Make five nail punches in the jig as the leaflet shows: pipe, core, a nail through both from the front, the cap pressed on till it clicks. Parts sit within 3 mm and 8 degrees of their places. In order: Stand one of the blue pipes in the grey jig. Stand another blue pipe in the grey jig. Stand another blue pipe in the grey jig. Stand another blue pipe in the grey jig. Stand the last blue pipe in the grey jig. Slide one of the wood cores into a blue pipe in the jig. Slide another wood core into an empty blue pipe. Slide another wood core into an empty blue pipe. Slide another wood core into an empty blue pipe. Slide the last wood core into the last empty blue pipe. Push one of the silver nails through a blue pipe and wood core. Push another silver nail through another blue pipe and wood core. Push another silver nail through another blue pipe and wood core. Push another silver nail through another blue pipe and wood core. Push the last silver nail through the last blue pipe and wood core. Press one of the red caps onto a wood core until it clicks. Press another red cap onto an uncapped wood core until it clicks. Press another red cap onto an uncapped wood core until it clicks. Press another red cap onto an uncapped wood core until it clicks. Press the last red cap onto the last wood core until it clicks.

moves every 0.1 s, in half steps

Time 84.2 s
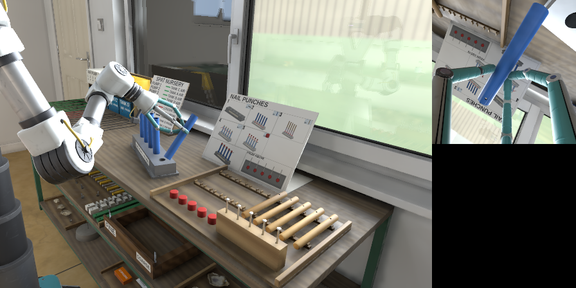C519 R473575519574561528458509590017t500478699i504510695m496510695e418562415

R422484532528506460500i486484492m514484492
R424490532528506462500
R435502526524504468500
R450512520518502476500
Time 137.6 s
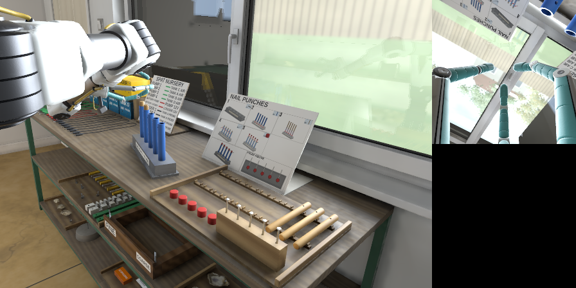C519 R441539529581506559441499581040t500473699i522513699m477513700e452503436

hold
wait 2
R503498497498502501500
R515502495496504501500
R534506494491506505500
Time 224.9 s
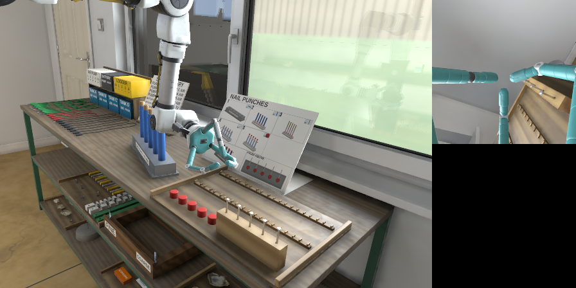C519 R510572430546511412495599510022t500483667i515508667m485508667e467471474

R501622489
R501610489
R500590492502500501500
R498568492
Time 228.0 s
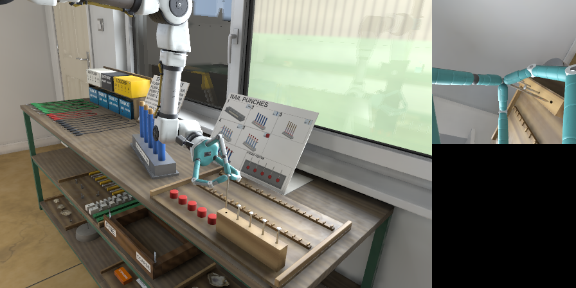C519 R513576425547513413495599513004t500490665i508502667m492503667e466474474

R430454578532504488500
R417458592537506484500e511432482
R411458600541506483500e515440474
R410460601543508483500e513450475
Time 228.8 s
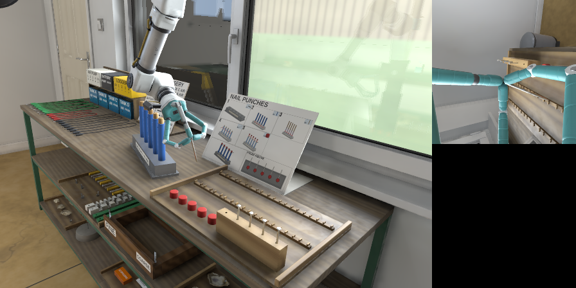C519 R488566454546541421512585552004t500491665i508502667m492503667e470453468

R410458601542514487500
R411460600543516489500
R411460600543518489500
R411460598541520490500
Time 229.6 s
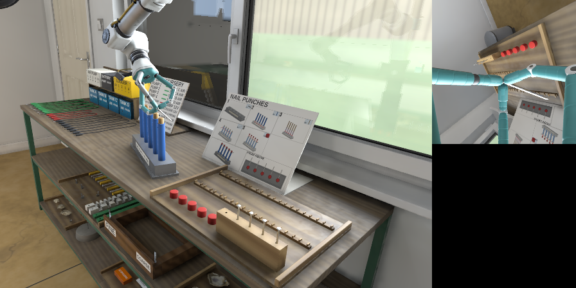C519 R457555491539571441536547581004t500491665i508502667m492503667e470453467

R410492601541524496500
R409506599541526496500i494499497
R410514601541526496500
R411516598539526498500
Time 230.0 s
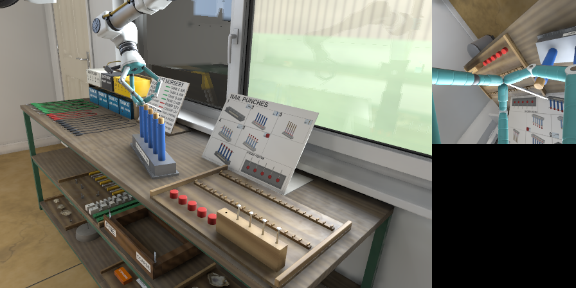C519 R442556509533582454548527583004t500491665i508502667m492503667e467461473

R411518598540526500500
R413518598540528500500
R413518598539530503500
R411518598539530503500
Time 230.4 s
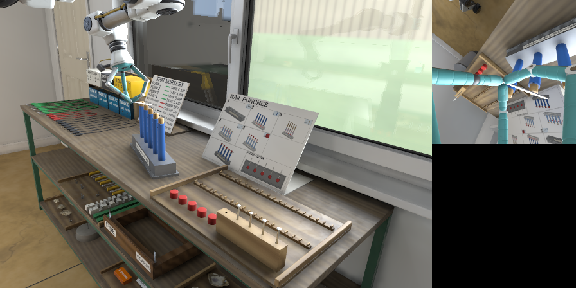C519 R427560527527591468561510578004t500491665i508502667m492503667e462470479

R411518598537530505500t500500501
R410520596537530505500
R412520596538530507500
R412522596536532510500t500500499
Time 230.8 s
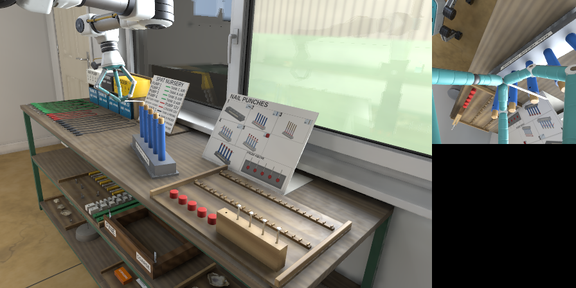C519 R412564544520596482574497567004t500490666i507502667m492502667e455479486

R414530595535532510500
R419542592533530511500
R431558582528526510500t500501500i495499497e447548527
R444568571526522509500
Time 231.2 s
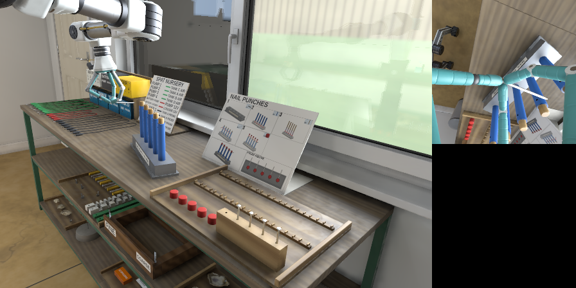C519 R400569559514599495584491554005t500490665i507502667m492502667e446488491

R470566553519516507500
R492554536
R505534517507504502500
hold
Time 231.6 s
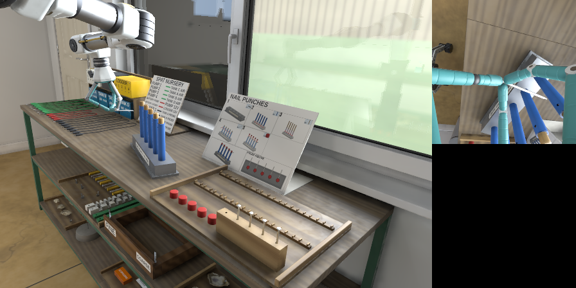C519 R394580569510599503589490545004t500491665i507502667m492502667e441493493

hold
R501498498502500501500
hold
hold
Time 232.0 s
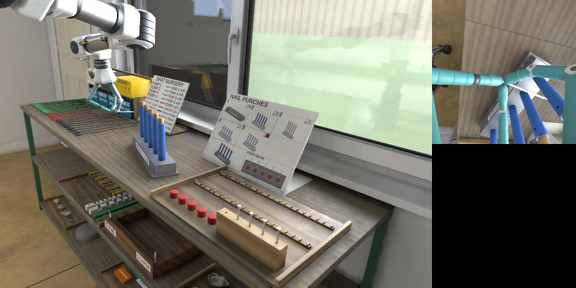C519 R395581570509599504589490545004t500491665i507502667m492502667e442493492

hold
R504494501503500495500
R509490503503500491500
R514488506507502488500
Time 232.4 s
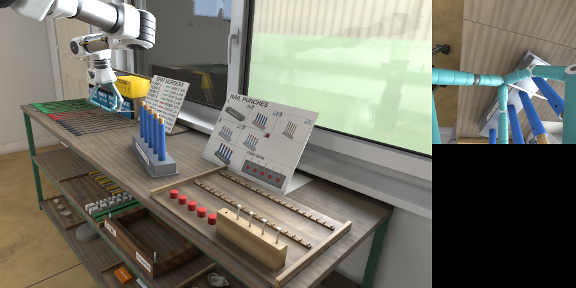C519 R396581570511599505589488545004t500491665i507502667m492502667e441493492

R514488506507502488500
R511492503
hold
hold
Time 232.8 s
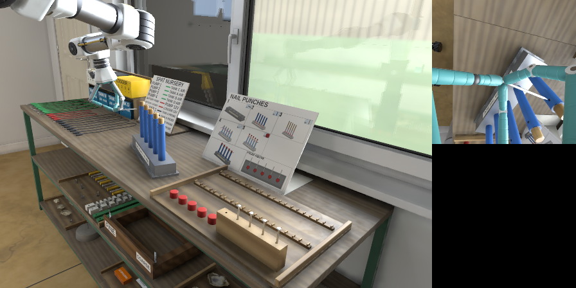C519 R398580572516598508588482544004t500491665i507502667m492502667e441493493

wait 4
R501496496
hold
Rt500501499
R501496496
hold
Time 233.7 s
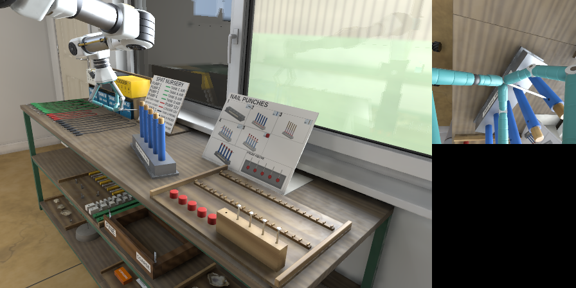C519 R398580572517598508588482543004t500491665i507502667m492502667e441493492

hold
R504496499503500495500
R506496500503498491500
hold
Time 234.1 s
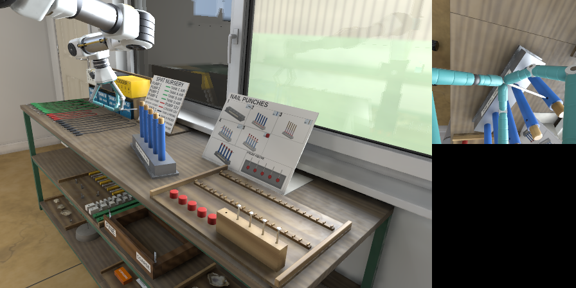C519 R399580572519598509587479544004t500491665i507502667m492502667e441493493

R503496497503498495500
hold
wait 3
R499498498
R502500499501500498500
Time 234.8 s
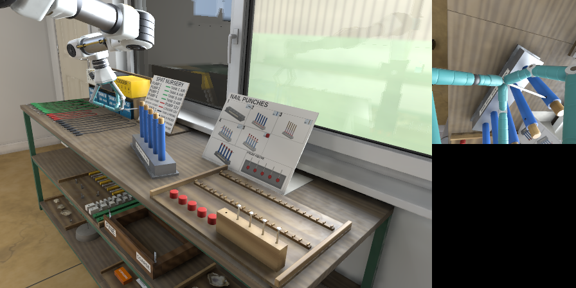C519 R400580572521597510587477544004t500491665i507502667m492502667e441493493

R504500499m506500497
R504502499
R506502498
R506502498
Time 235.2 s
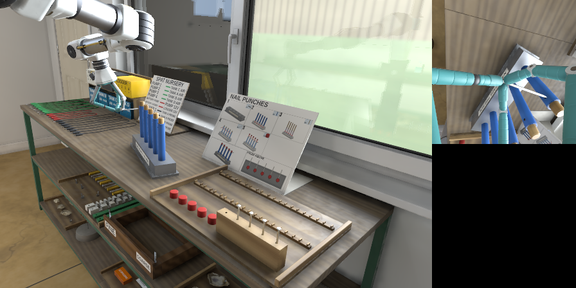C519 R400581573522597510587476544004t500491665i508502667m493503667e441494493

R508500498i494500497
R510498499
R511496501
R511494503
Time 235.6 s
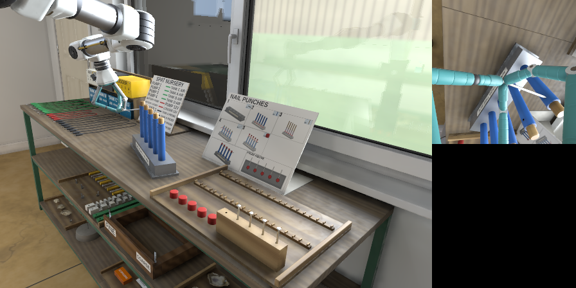C519 R402581573522597510587476544004t500491665i508503667m493503667e441493492

hold
hold
R501496498
hold
Rt500500501
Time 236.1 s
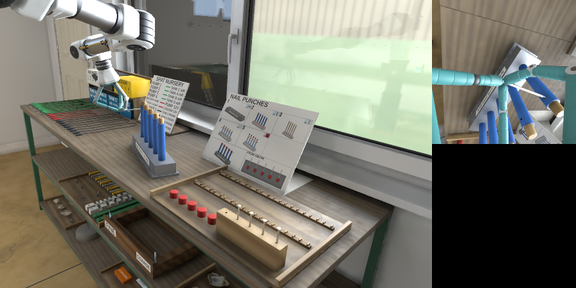C519 R403581573522597511587476544004t500491665i508503667m492503667e441493492

hold
R499496496
R496496495
R491496492t500500499
R489498491
R491498490
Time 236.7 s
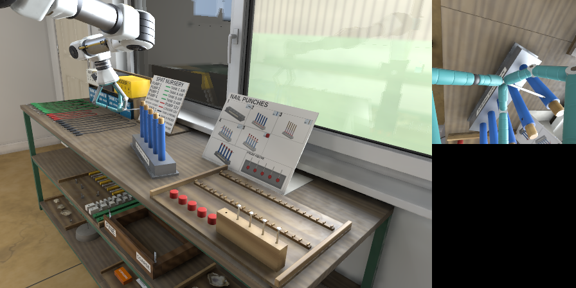C519 R402581573522597511587476544004t500491665i508503667m492503667e441493492

Ri495499497m505499497
R500496494
R503496497
R506496498m505499498
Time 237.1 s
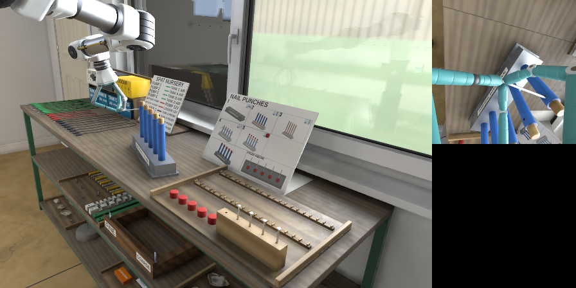C519 R401581572522597511587476544004t500491665i508502667m492503667e441493492

R506496500
R508496500
R509496501
hold
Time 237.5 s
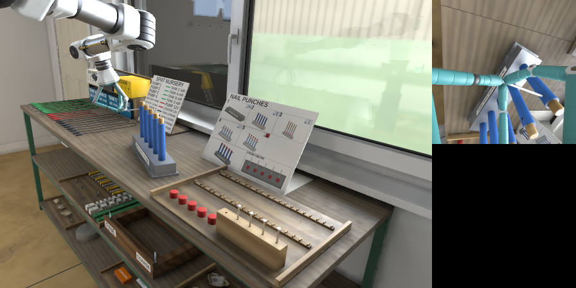C519 R403581573522597510587476544004t500491665i508502667m492503667e442493492

hold
hold
hold
R507496504
R517496509
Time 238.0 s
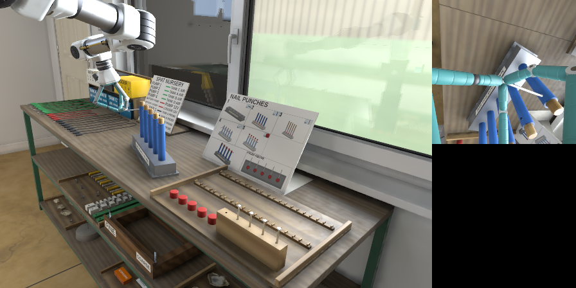C519 R403581573522597510587476544004t500491665i508502667m492502667e442493492

R527496515
R534496517
R536496516
R536496514i495499498
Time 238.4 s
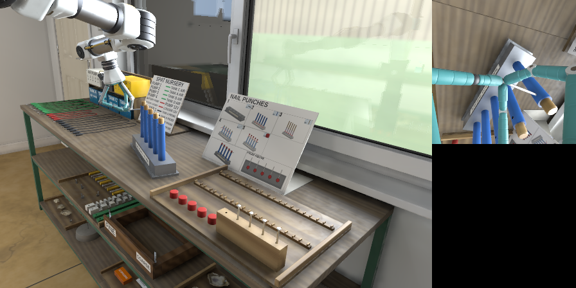C519 R408581577522597510587476544004t500491665i507502667m492502667e442493492

hold
hold
R508500500t500501500
hold
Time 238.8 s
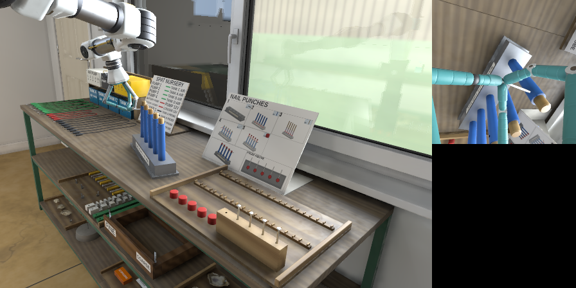C519 R411580578522597511587476544004t500490665i508502666m492502667e442492492

hold
R501498498
hold
hold
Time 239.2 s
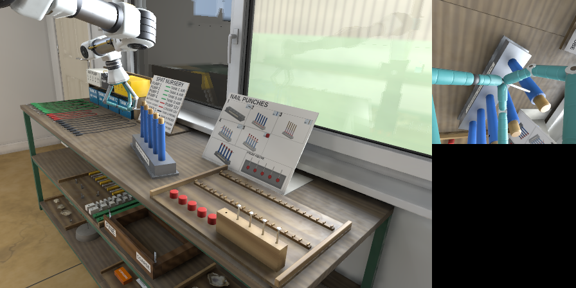C519 R411580578522597511587476544004t500490665i508502666m492502667e442492492

R499498496
hold
R501496498
R501496498
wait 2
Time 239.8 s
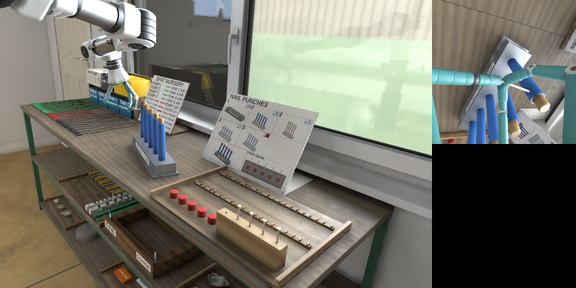C519 R412580578522597510587476544004t500490665i508502667m492502667e442492492

hold
Rm504500498
Ri498500499m502500499
Rt500499500i501500500m499500500
hold
Rt500498500i502501500m498501500
Rt500497500i503502500m497502500
Rt500495500i505503500m495503500
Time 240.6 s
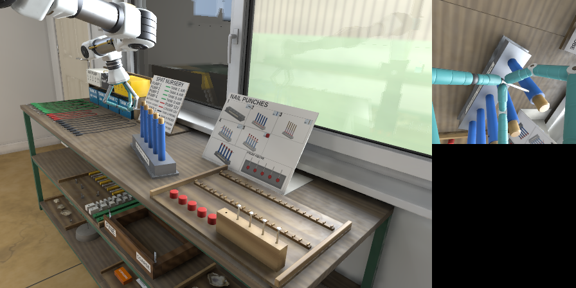C519 R411580578522597510587476544009t500488665i510503667m490503667e443492492

Rt500494501i505504500m495504500
Rt500495502i504504501m496504501
Rt500498502
Rt500501501
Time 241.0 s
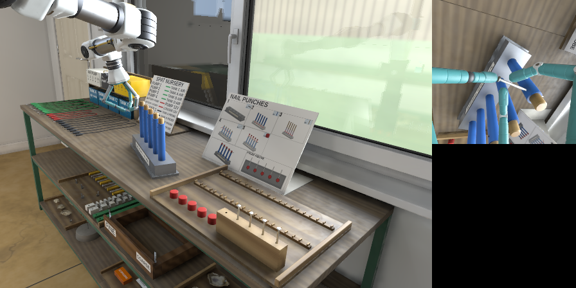C519 R411580578522597510587476544022t500482667i515508667m485508668e443492492

R497500497503500495500m500501500
R495504497507502488500
R488504493509502483500
R482500489513502479500
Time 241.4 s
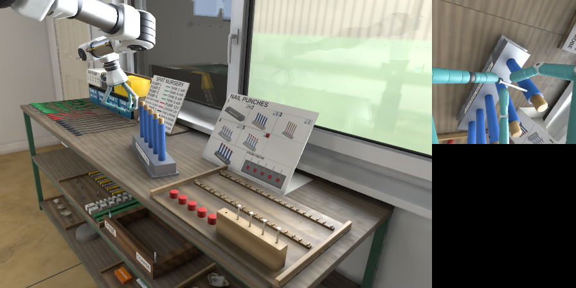C519 R411581578526596513586471543021t500483667i515508668m485508668e441494492

R476498484512500478500
R474498483512500478500
R474498485512500478500
R480500489512500478500
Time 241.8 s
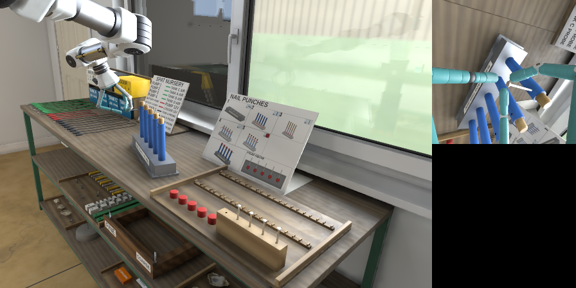C519 R408581577538591519581458540021t500483667i515508668m485508668e438497493

R487500491509500483500
hold
hold
hold
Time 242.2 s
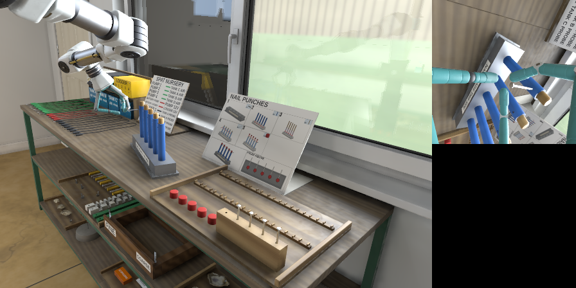C519 R407581576545587522578450538021t500483667i515508668m485508668e436499493

hold
Rt500504501i496498500m504498500
Ri495498500
Rt500505500i495498500m504497500
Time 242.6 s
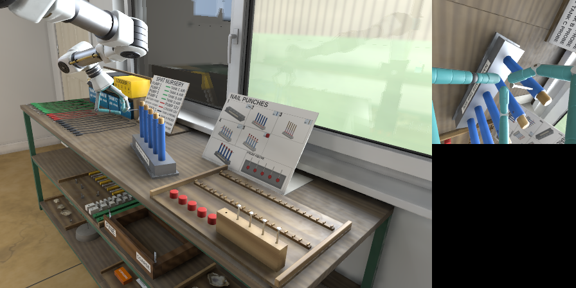C519 R407581576545587522578450538013t500487668i511506668m489507668e436499494

Rt500505497i495497497m505497497
Rt500502500i499499500m501499500
Rm501500500
hold
R501496498
R504496499
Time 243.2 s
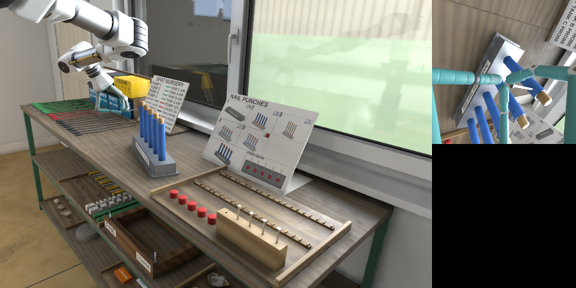C519 R407581576545587522578450538008t500490668i509505667m491505667e436499494

R509496501
R516496504
R523496508
R531496512
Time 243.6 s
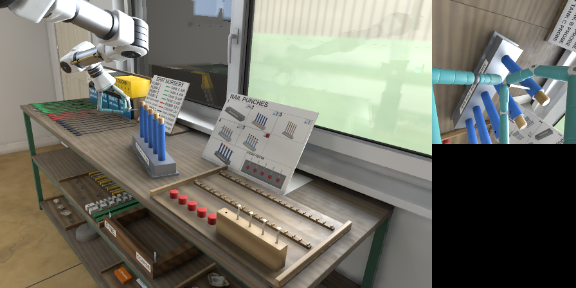C519 R409581577545587522578450538008t500490668i509505667m491505667e437498493

R538496515
R543496518
R546496519
R545496518
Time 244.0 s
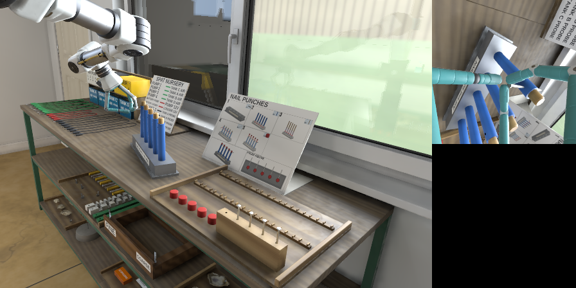C519 R416581580545587522578450538008t500490668i509505668m491505667e438497493

R541496517
R533496513
R523496508
R514496504
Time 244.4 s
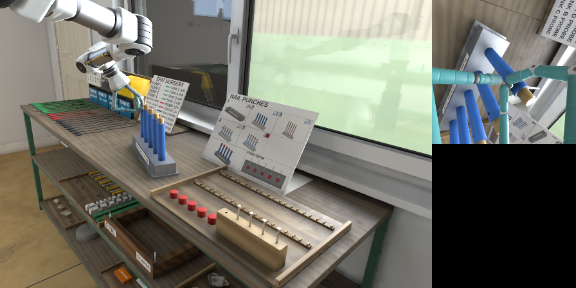C519 R422581583545587522578450538008t500490668i509505668m491505667e439497492

hold
hold
Rm500500501
hold
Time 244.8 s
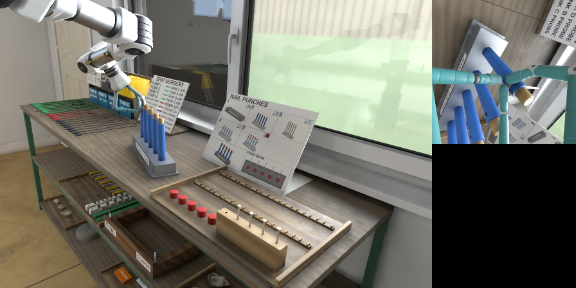C519 R422581584545587522578450538008t500490668i509505667m491505667e440496492

hold
Ri499501500
R499496496t500499500i501502500m499501500
R486488488t500493500i506505500m493505500
R470474478498500499500i507506500m492505500
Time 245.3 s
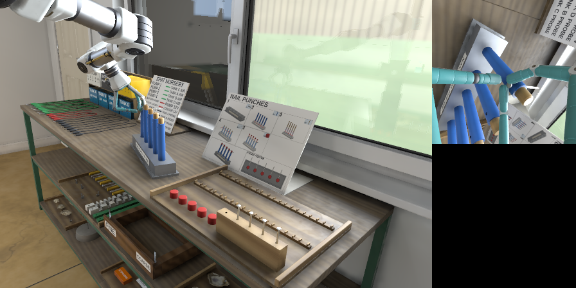C519 R422581584545587522578450538013t500487668i511506668m489506668e440496492

R470452457493496496500i505503500m495503500
R485430438483492493500i501500500m499500500
R515426418474486489500m501499500e539450490
R540434406465484488500e549446481
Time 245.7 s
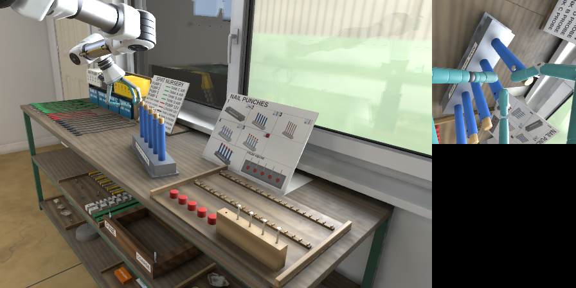C519 R419572575547586518574450545023t500483668i515509667m484509668e443492491

R557450399460482487500
R564462395456480486500
R568470393455480489500
R568472393453480489500
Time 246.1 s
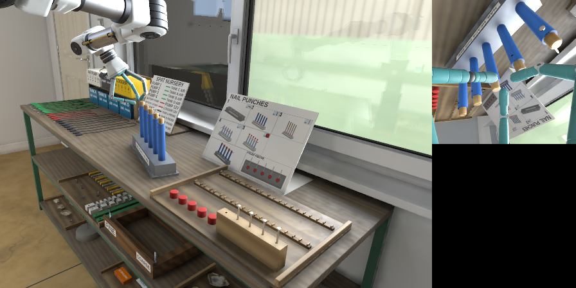C519 R429565558552585505565457563022t500483668i515509667m485509668e452483487

R568474393453482491500
R568474393453482491500
R568476393454482493500
R568474393453484496500
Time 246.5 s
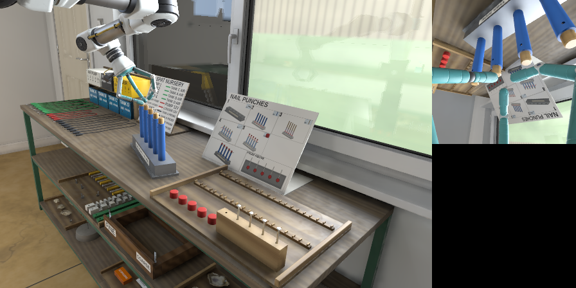C519 R441561540557582489555472579022t500483668i515509667m485509668e459475482

R568474395453484498500
R568476395453484498500
R568476395452484500500
R568478393452484500500
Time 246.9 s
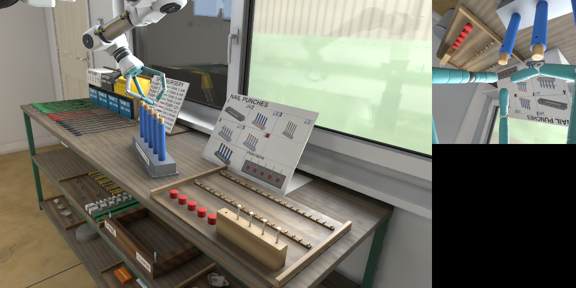C519 R453557522560576474546494589022t500483668i515509667m485509668e465466476

R568480393453486502500
R568486393453486504500e523460466
R568496395452488506500
R570508395452488506500
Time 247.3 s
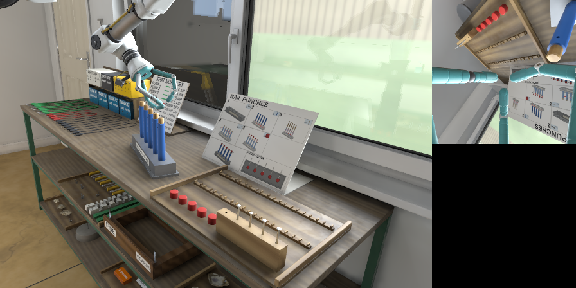C519 R464555504561568460538519591022t500483668i515509667m485509668e469458470

R570524393452490508500
R570538393453490510500
R570548395453492510500
R570554395454492512500
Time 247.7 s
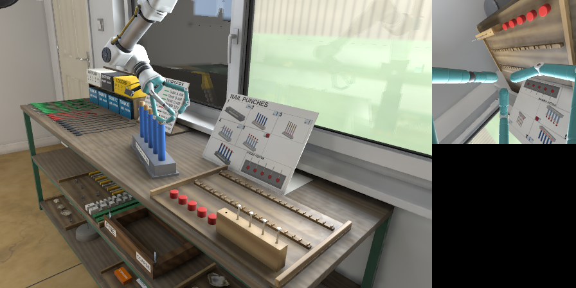C519 R476560487561559446531545584022t500483668i515509667m485509668e470455468

R570558395454492514500
R570558393455494516500
R570558393455494516500
R570558393455496516500
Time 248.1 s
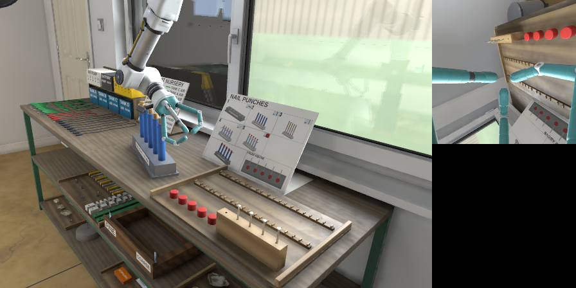C519 R487569469559547434524568570022t500483668i515509667m485509668e469457470

R570560393455496518500
R570560393456498520500
R570560393456500520500
R570558393456500522500
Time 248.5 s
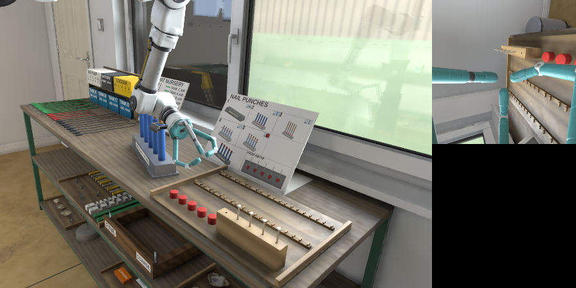C519 R498578451555535424515585550022t500483668i515509667m485509668e467466473

R570558393456502522500
R570558393457502524500
R569558397461504522500
R564554403463504522500
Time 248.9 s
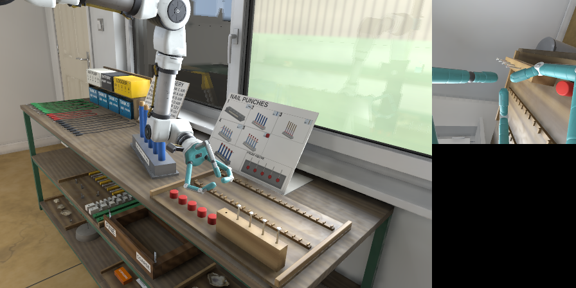C519 R510588433550521416504596527022t500483668i515509667m485509668e465481475

R555544418470504518500
R540534433476502516500
R526520456486502510500
hold
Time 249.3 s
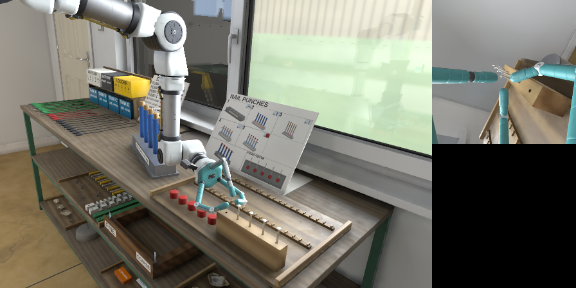C519 R517594421547512412495599511022t500483668i515509667m485509668e462494474

R503502491
hold
hold
hold
